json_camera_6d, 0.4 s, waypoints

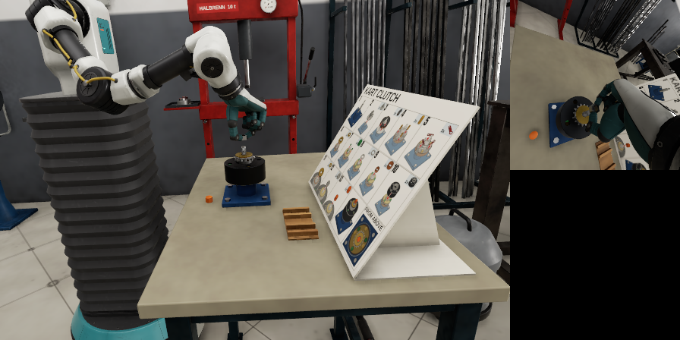R -25 -72 783, 5 95 32, 59 -29 75, 7, tips 18 31 106, 18 61 108, 6 45 62, -10 43 56, -22 42 51. Base. Camera 1185, -5 -94 -32
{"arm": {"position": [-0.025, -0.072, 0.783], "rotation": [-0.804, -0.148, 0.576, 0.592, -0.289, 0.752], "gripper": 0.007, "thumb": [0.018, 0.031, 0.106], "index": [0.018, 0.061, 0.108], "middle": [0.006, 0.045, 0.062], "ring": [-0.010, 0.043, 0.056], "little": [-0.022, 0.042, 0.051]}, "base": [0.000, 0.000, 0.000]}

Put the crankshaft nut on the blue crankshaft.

{"arm": {"position": [-0.025, -0.062, 0.785], "rotation": [-0.810, -0.147, 0.567, 0.583, -0.292, 0.758], "gripper": 0.000, "thumb": [0.019, 0.039, 0.102], "index": [0.020, 0.051, 0.103], "middle": [0.006, 0.044, 0.063], "ring": [-0.011, 0.043, 0.055], "little": [-0.022, 0.042, 0.051]}, "base": [0.000, 0.000, 0.000]}
